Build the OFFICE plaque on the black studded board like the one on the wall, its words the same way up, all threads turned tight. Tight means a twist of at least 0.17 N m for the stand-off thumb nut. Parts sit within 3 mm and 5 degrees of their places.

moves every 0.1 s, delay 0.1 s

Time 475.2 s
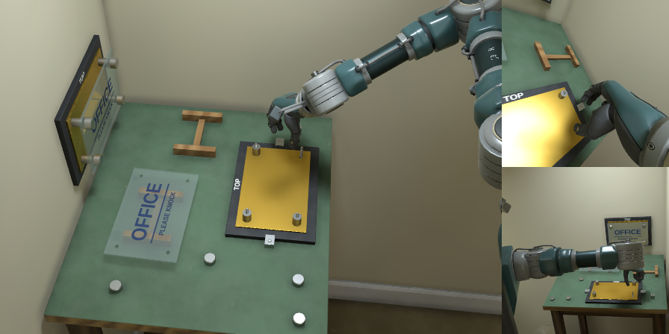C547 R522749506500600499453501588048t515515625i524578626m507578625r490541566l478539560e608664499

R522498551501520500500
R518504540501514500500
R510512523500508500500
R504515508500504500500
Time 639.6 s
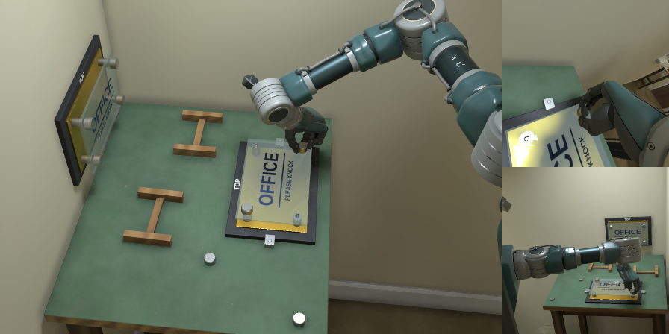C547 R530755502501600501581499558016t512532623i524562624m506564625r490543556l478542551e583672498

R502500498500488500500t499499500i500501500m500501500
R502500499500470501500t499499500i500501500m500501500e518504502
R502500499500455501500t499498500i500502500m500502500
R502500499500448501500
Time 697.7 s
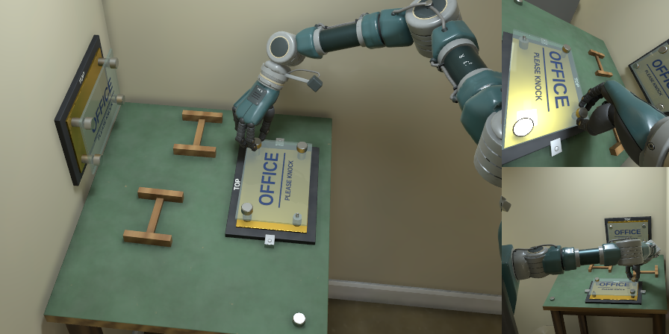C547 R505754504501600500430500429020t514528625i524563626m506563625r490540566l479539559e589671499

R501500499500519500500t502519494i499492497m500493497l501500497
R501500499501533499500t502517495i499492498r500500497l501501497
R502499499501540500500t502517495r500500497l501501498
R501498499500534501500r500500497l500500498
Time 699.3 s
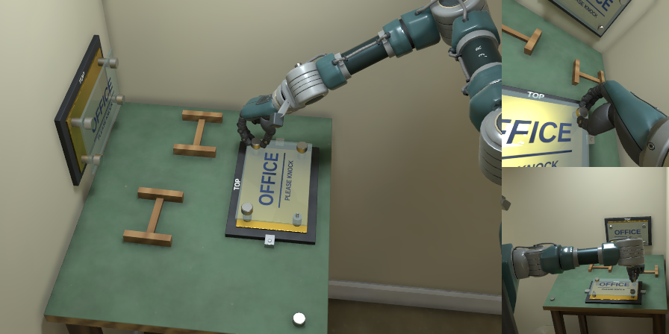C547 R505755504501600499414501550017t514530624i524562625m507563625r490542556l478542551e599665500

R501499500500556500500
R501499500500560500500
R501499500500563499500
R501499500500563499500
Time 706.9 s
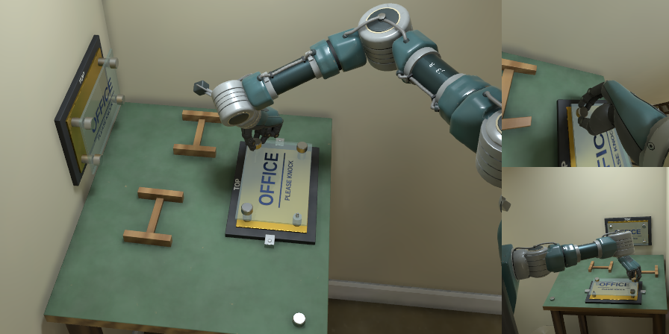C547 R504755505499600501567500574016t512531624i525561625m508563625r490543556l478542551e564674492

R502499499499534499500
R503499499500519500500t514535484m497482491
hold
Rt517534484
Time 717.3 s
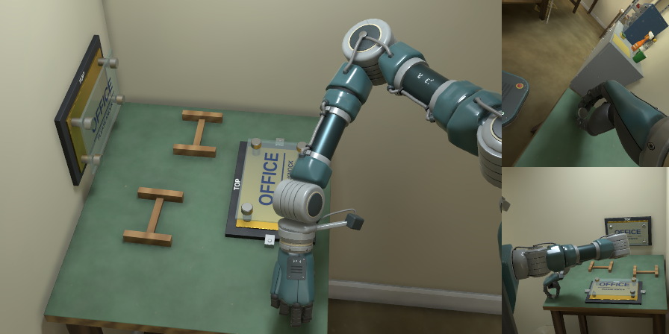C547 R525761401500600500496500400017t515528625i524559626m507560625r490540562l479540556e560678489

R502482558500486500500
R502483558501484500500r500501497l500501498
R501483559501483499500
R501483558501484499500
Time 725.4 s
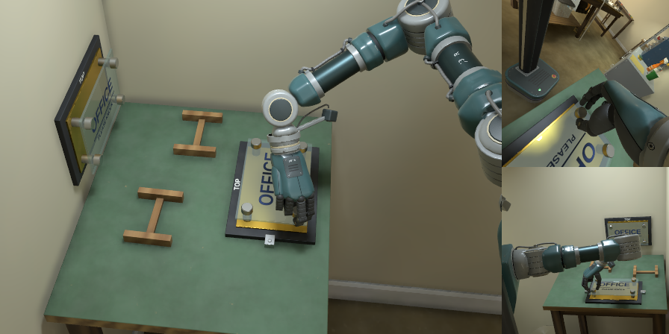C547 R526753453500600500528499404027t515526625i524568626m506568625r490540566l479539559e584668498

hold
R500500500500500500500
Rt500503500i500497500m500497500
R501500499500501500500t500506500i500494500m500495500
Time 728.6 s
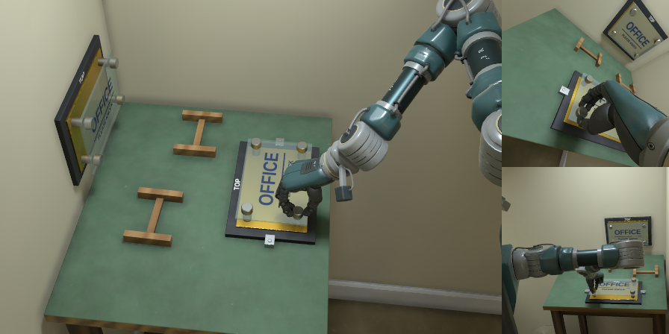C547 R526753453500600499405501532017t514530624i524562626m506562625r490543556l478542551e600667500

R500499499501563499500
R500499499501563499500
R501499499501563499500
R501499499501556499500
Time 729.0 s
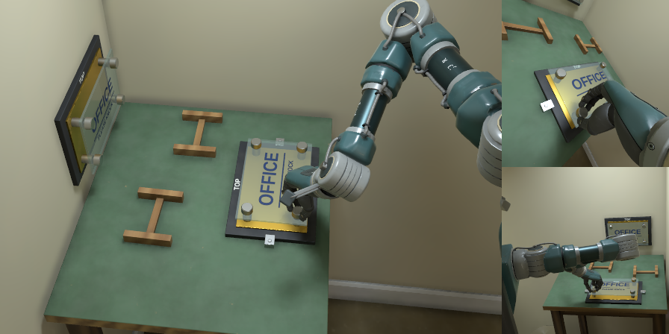C547 R526754453499600498464501593017t513530624i524561626m506562625r490543556l478542551e574672495

R501499499501535499500e477499490
Rt506518495
hold
hold
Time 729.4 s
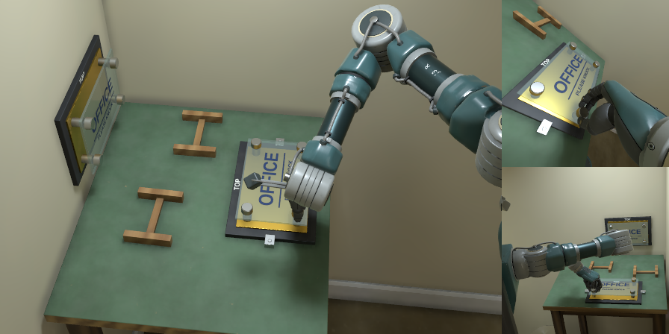C547 R526754453499600500515500599017t513530624i524562626m506562625r490543556l478542551e562673491

R501499499500498499500t503512497i499493498m500495498
R501499499500493499500t500503499i500498499m500499499
R501499499500475499500t499499500i500501500m500501500
R501499500500456499500t499499500i500501500m500502500
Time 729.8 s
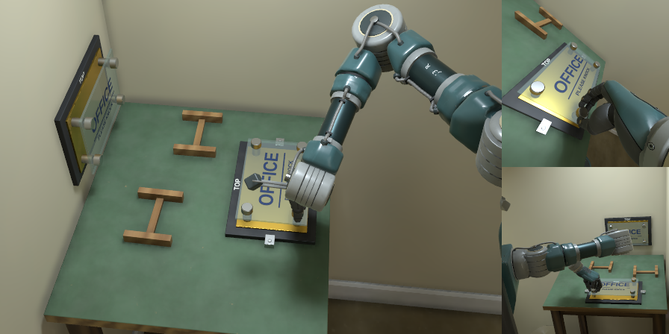C547 R526754453499600500511500599018t514530624i524562626m506562625r490543556l478542551e563673491

R501499500500445500500t500498500i500502500m500502500
R502500500500444500500t500498500i500503500m500502500
R502500499500444500500t500497500i500504500m500503500
R502500499500443500500m500502500e567488512
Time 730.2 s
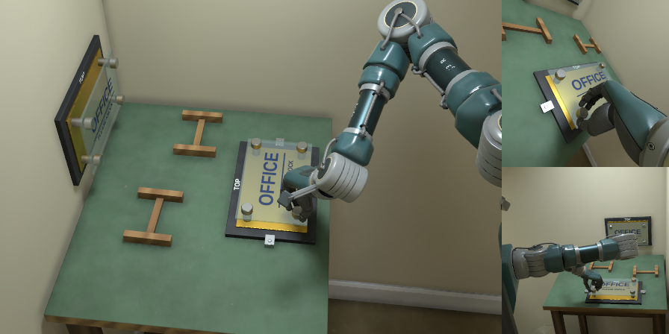C547 R525753453500600499447501584023t514526625i524564626m506565625r490543556l478542551e579671497

R501499499500443500500t500499500i500503500r500499502l500499502
R502500499500444501500t501501500i499501500r501496504l500499504
R501500499499449501500r500499505l500499503e539482500
R501500500499454500500r500499503l501499505
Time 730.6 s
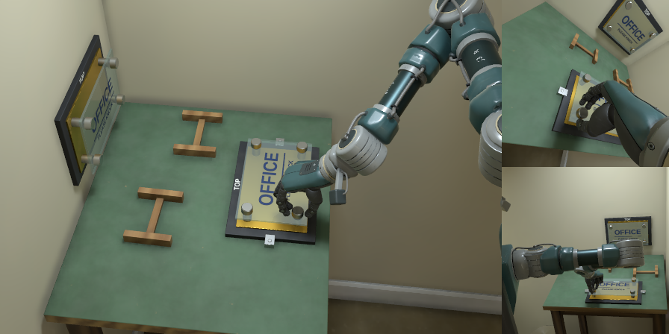C547 R526754452501600500402501522028t514525625i524568626m506567625r490542558l478541553e602666500

R500499500499462500500r500501505
R499499500500473501500l501499504
R499499499500482501500t501500500
R500499499500486500500r500500502
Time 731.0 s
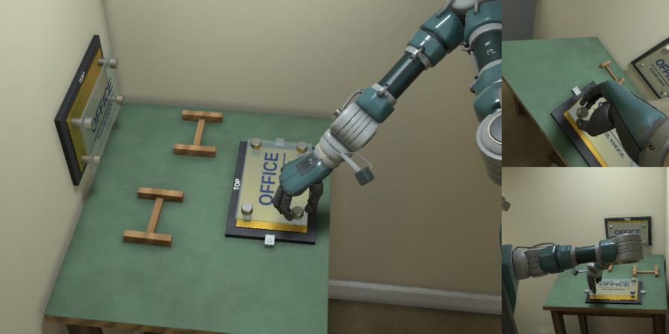C547 R526754453501600500405501468027t514526625i523568626m506567625r490541563l479539558e605658499

R500500499500487500500l500500501
R500500498500487500500r500499501
R500500498500487500500r500499501e485486497
R501500499500487500500
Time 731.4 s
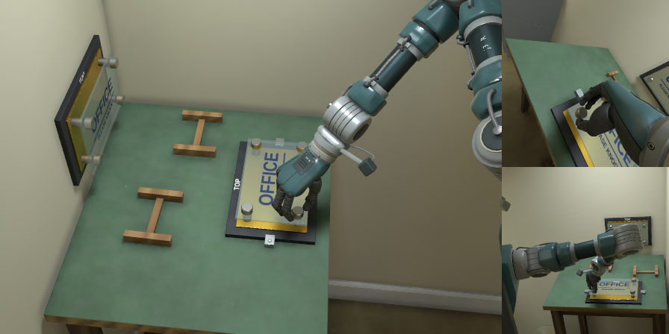C547 R526754453501600500413501450027t515526625i523568626m506567625r490541565l479539560e600651498

R500500499500487500500
R501501499501483500500
R501500497500478500500
R501499497500474500500
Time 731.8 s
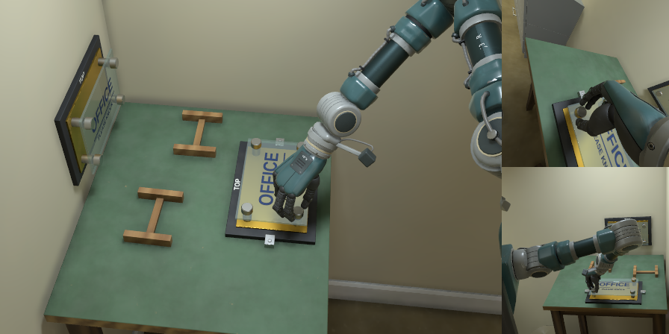C547 R526754453501600500425501434027t515526625i523568626m506567625r490540566l478539560e597651498

R501499496499472500500
R501499497500465500500
R501499498500454500500
R501500499500446500500
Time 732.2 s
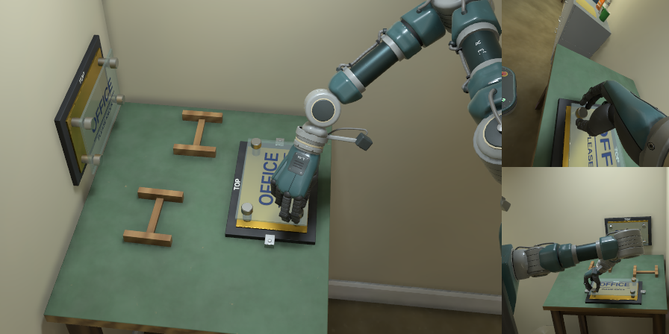C547 R526754453501600500457500410027t515526625i523568626m506567625r490540566l478539560e597659499

R501500499500444500500
R501500499500457500500
R501500500501479499500
hold
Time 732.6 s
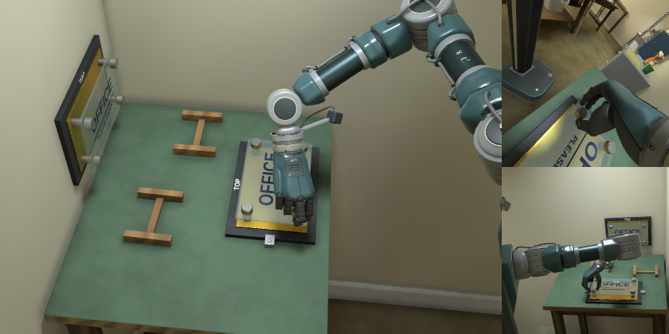C547 R526754453500600500526500403027t515526625i523568626m506567625r490540566l478539560e584667498

hold
R501499499500500500500
hold
Rt500504500i500495500m500496500
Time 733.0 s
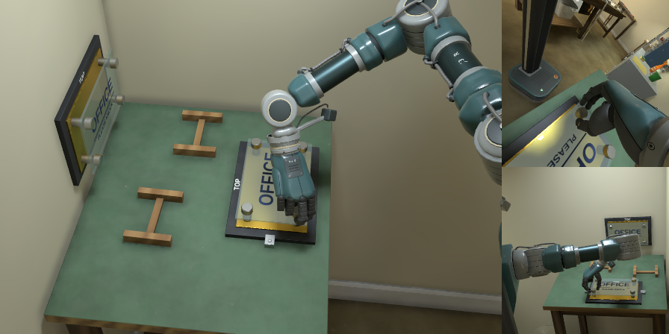C547 R526754453501600500531500405027t515526625i523568626m506567625r490540566l478539560e583668498

R501500499500502500500t500506500i500493500m500495500
R502501499500503500500t500506500i500493500m500495500
R502501498500504500500t500500499i500498500m500495500
R502500499500504501500t500503499i500497499m500499500
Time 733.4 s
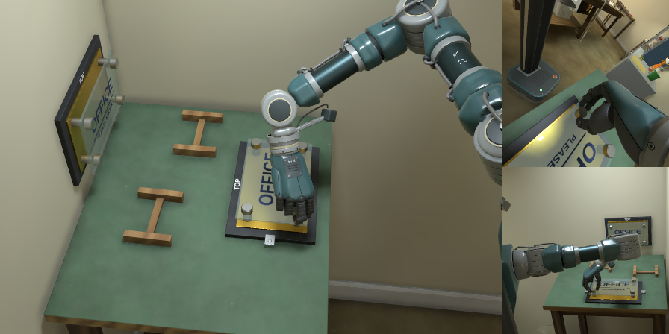C547 R526754453501600500529500404020t515528625i524563626m506563626r490540566l478539560e583668498

R502500499500504501500t501511497i499494498m500497498r500500499l500500499
R501500499500509500500t502518495i499492497m500495497r500500497l501500497
R501500499500528500500t502521494i498490497m500493497
R501500499500548500500r500500497l501501497
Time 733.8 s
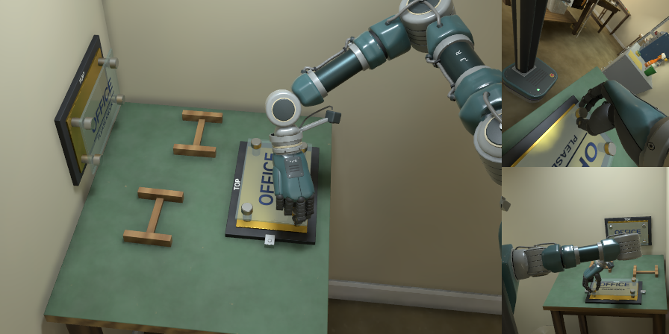C547 R526754453501600500521500402018t514528624i524561626m506561625r490540565l479539559e585667498

R502499499500558500500t503520494r500500497l501500497
R501499499500557500500m500493497l500500498
R501499499500541501500t505519495r500500497l500500498
R501499499500523501500
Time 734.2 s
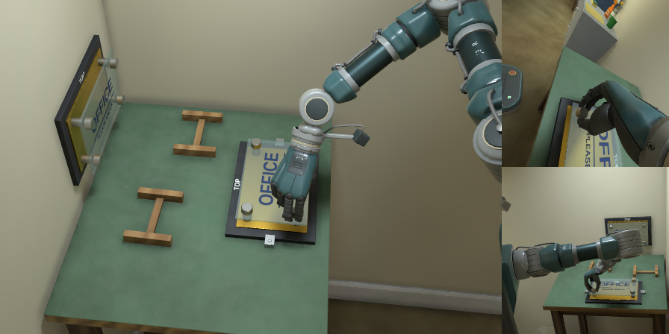C547 R526754453502600500451501413017t513530624i524562626m506562625r490540561l479539555e597658499

R501500498500512500500r500501497l500501498
R501500498500510500500
R501500498500510500500t505517495l500501498
R501500499501510500500t505518494r499501498
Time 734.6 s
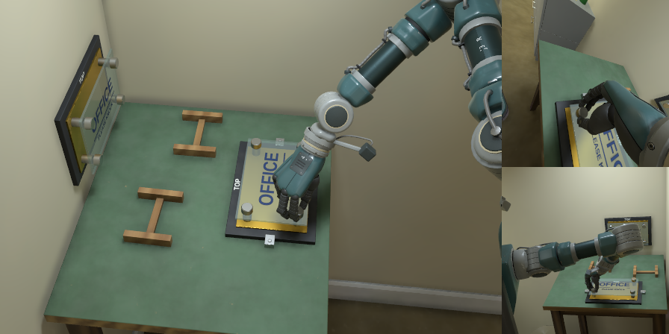C547 R526754453501600499430500428017t514530625i524562626m506562625r490541558l479540553e598653498

R501500498501509500500t505517495
R501500499501510500500t505518494i498489496l500501499
R501499498500510500500r500502499e491488496
R502500497499510500500
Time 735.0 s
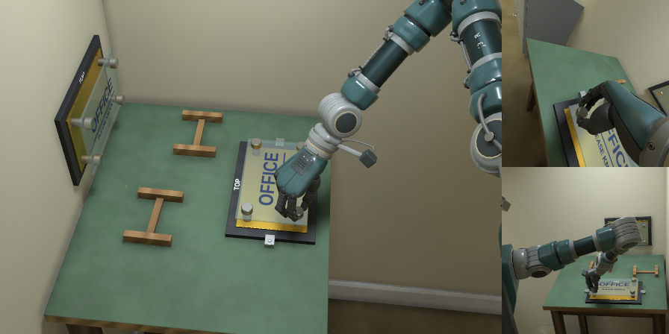C547 R526754453501600499421501439017t515530624i524563626m506562625r490542556l478541551e595647497

R502500497499510500500m500491496
R502500497500510500500
R503500497500513500500e518519505
R503500498500519500500e518519504
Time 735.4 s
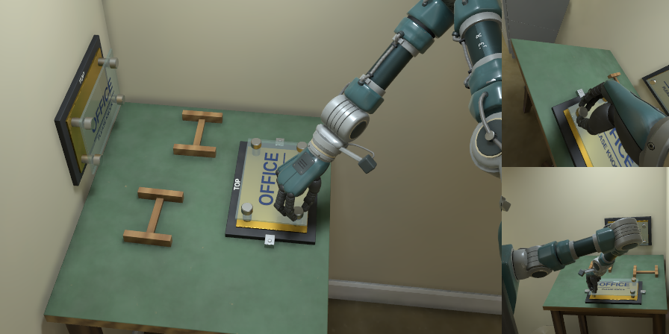C547 R526754453501600499413500450017t515530624i524562626m506562625r490543556l478542551e598650497

R503500498500525500500
R503500498500527499500
R503501498500527499500
R502501499501535499500
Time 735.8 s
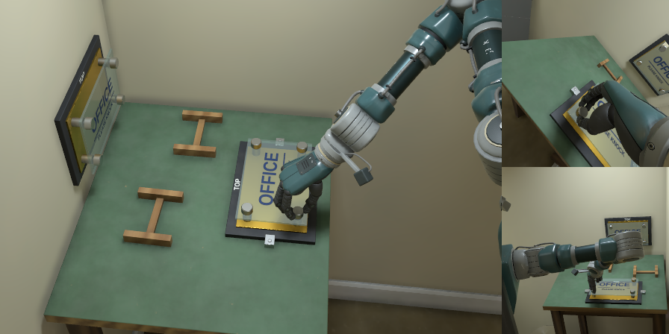C547 R526754453501600498402501479017t515531624i524563626m506562625r490543556l478542551e605658499

R501499499501548500500
R500499500501558500500
R500499500501562500500
R500499499501563500500
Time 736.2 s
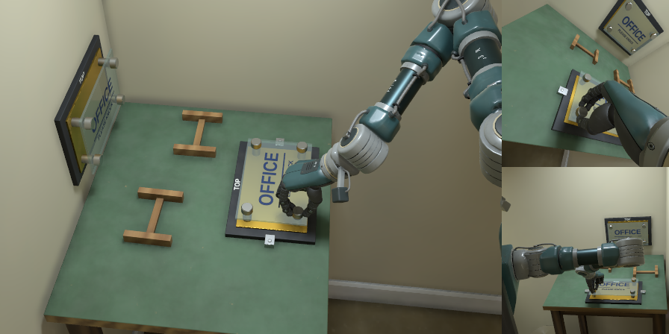C547 R526754453500600498408501539017t516531624i524563626m506562625r490543556l478542551e598666500

R500500498501563499500
R500500498500563499500
R501500498500563499500
R501499498501550498500
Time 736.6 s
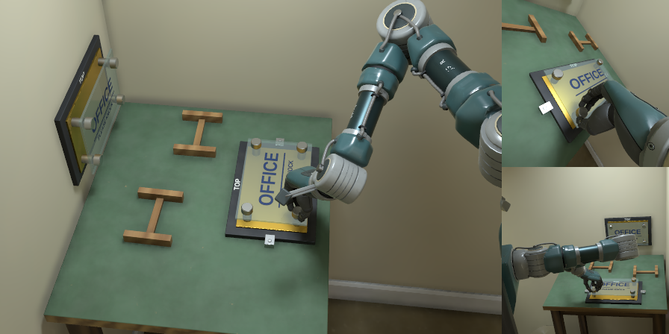C547 R526754453499600498471501596017t516530624i524562626m506561625r490543556l478542551e572673495

R501499498501526498500
hold
hold
R501499499500498499500t502514497i499492498m499494498
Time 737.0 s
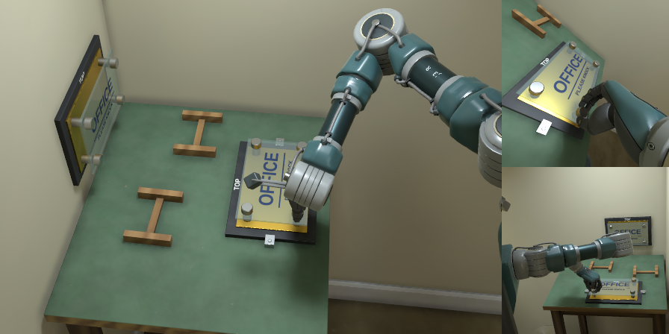C547 R526754453499600500515500599017t516530624i524562626m506561625r490543556l478542551e564675491

R500499499500493499500t500505499i500497499m500498499
R500499499500475500500t500499500i500501500m500501500
R500500499500456500500t500499500m501501500
R501499499500446500500t501498500i499502500m500501500
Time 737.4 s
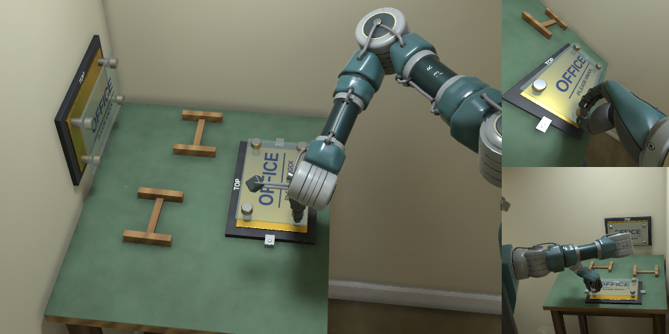C547 R526754453500600499501501600019t515529625i525563626m506563625r490543556l478542551e566675492

R502499499500444500500t500498500i500503500m500502500
R502499499500444501500t500497500i500503500
R502499499500443501500m500502499e562481512
R502500499500443501500t500500499i500502500r500499502l500499501
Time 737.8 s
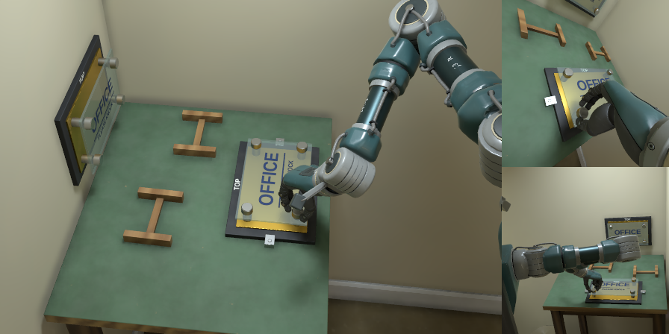C547 R526754453501600499431501573024t516526625i524566626m506565626r490543556l478542551e584670498

R501500499500444501500t500501500m500502500r500498506l500500503e552480503
R502500500500449500500r500499504l500499504
R501499500499454500500t499500500r500497504l501498506
R500499500499462500500r500498504
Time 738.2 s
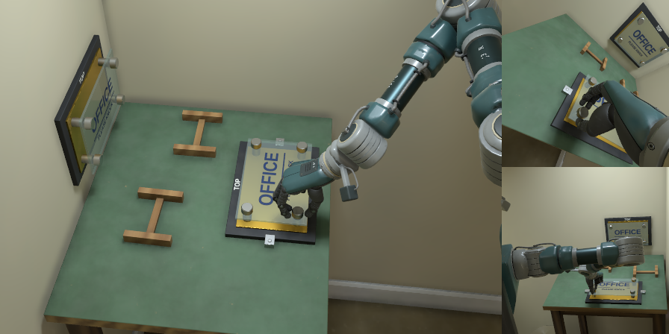C547 R526754452501600500400501504026t516526624i524568626m506567625r490541560l478541554e603662499

R499499500499475501500l500500502
R499499499499486501500l500500502
R500500499499490500500r500500502
R501500499500491500500e492491498
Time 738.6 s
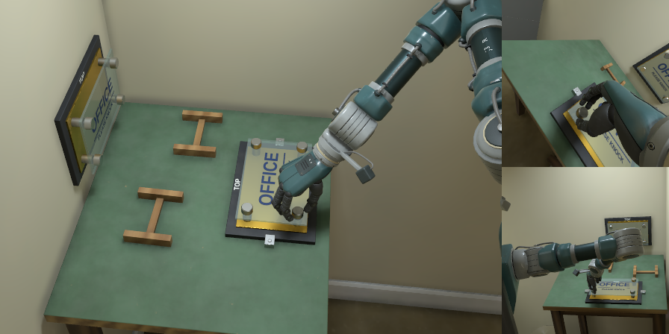C547 R526754452501600499406500465027t515526624i524568626m506567625r490539564l478540558e602655499

R501500499500491500500r500501501
R501500499500491500500r500501501e491490498
R501500499500490500500
R501500498500490500500e485487496
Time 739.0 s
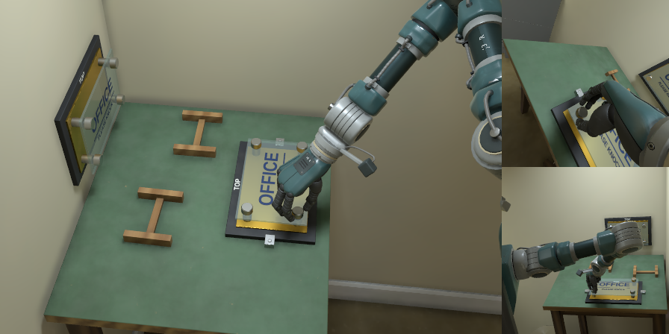C547 R526754453501600499412500453027t515526624i524568626m506567625r490540565l478539559e599650498

R501500498500490500500
R500500499501491501500
R501501499501490500500
R502501498500485500500
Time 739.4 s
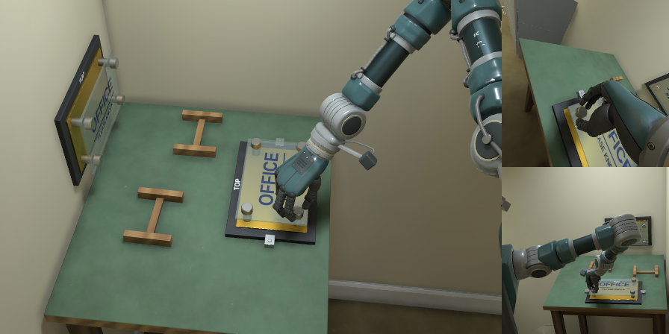C547 R526754453501600499419500441027t515526624i524568626m506567625r490540566l478539559e595646497

R502500496499478500500
R502499497499475500500
R501499497500473500500
R501500498500466500500
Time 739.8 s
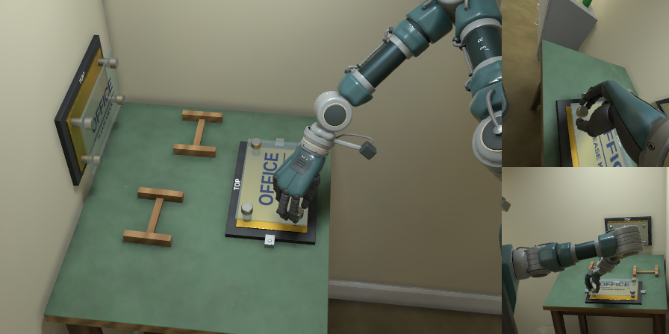C547 R527754453501600499437500422027t515526624i524568626m506567625r490540566l478539559e599655499

R501500499500455500500
R500499499500447500500
R500499499500444500500
R501500500500457500500
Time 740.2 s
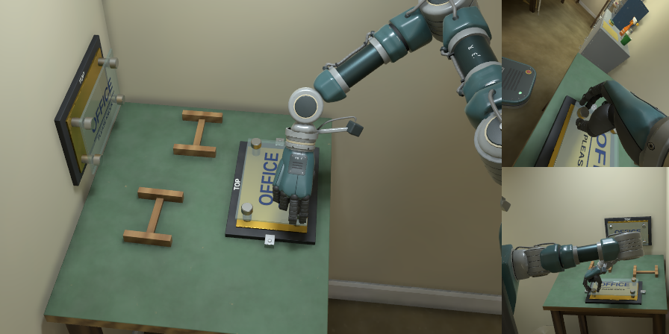C547 R527754453501600499491499400027t515526624i524568626m506568625r490540566l478539559e591663499

R501500500501479500500
hold
hold
R502500500500500500500
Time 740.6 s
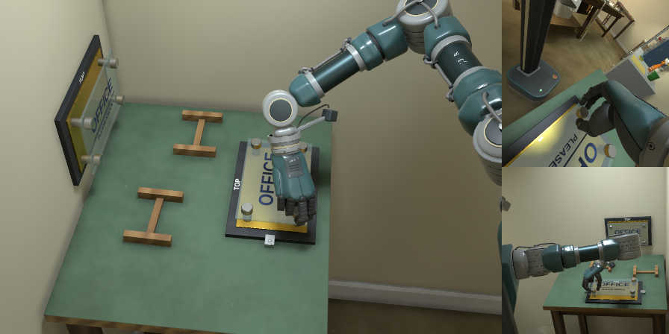C547 R527754453501600500529499404027t515526624i524568626m506568625r490540566l478539559e584668498

hold
R501500499t500503500i500495500m500497500
R500499497t500504500i500493500m500495500
R499499496500502500500t500504500m500495500
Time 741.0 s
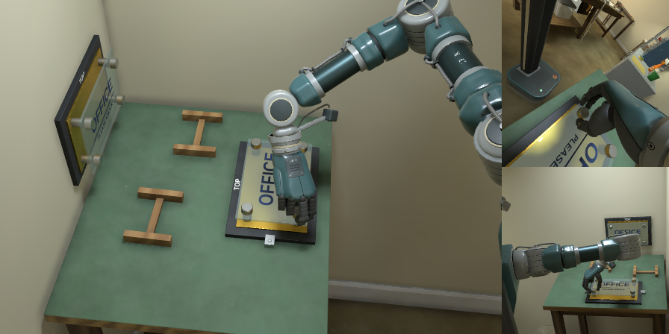C547 R527754453501600500529499404026t515526624i524567626m506567625r490540566l478539559e584668498

R499499497500503500500t500499500i500493499m500495500
R500499498500503500500i500498500m500495500
R501499499501503501500t500502499i499498499m500499499
R501499500501509501500t500511498i499496499m500498499r500500499l501500499
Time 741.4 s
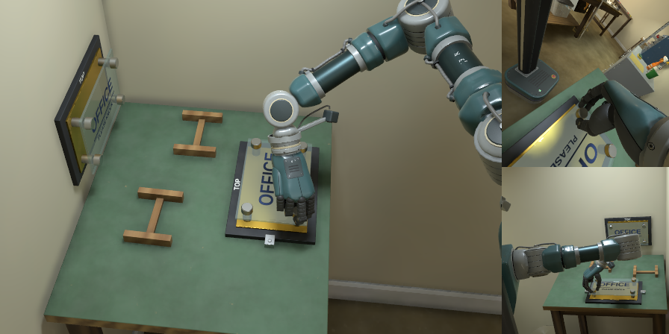C547 R526754453501600499526499404020t515526625i525560626m506562626r490540566l478539559e584668498

R501500500500529500500t501517496i498492497m500495497r500500497l501500497
R500500499500549500500t502519495i498491497m500492497
R501499499500558500500i498490497r500500497
R501499499500556501500t501512497i499493498m499494498r500500497l500500498
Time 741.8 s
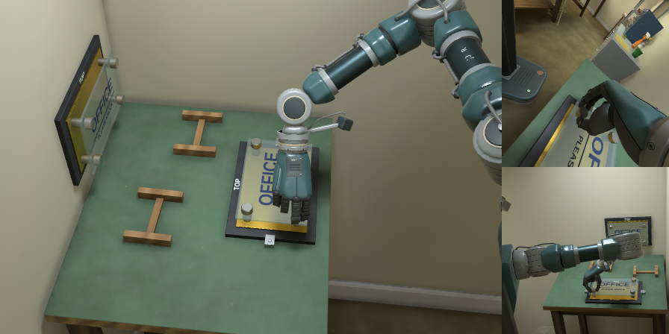C547 R526754453501600500500500400018t515529624i524560626m506562625r490540564l479539557e591663499

R501499499500541501500t502513497i499492498l500500498
R501499499500523501500t502515496i498491497m499492497r500500497l501501498
R500499499500513500500t503517495m500491496r500500497l501501498
R500499499500510500500t503512497i498493498m500493497l500501498
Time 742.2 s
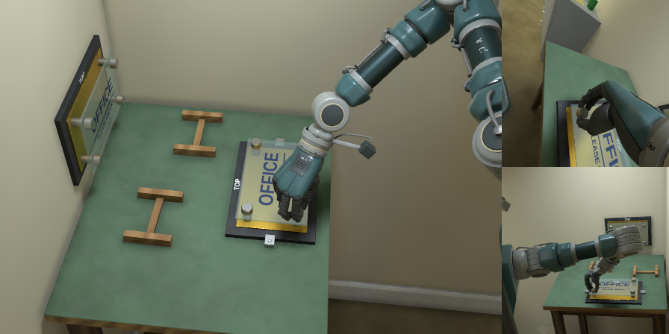C547 R527754452501600499436500423017t514529624i525560626m506562626r490540560l479540555e598655498

R501499499500510500500r500501497l500500498
R501499499500510500500l500500498
R501499499500510500500t501513496i498492497l500501498
R501499500501510500500t502515496i498491497m500492497r499501499
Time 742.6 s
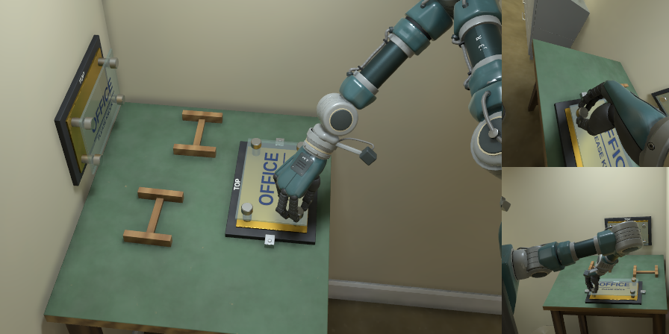C547 R526754452501600499425500433017t515529624i524560626m506562625r490541557l479540552e597651498

R501499499501509500500t501513496m500493497e490486496
R502499497500509500500t501514496i498489496m500492497r499502499
R502499498499510500500t501515495m500491496
R502499498500511500500t502516495i498489496
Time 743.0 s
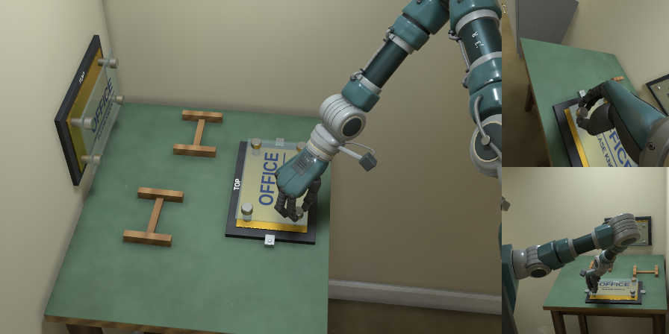C547 R526754453501600499417501444017t515530624i524561626m506562626r490542556l478542551e594646496

R502500498500512500500e517517505
R503500498500518500500e517518504
R503500499500523499500t502514496
R503500499500526500500t502516496m499490496
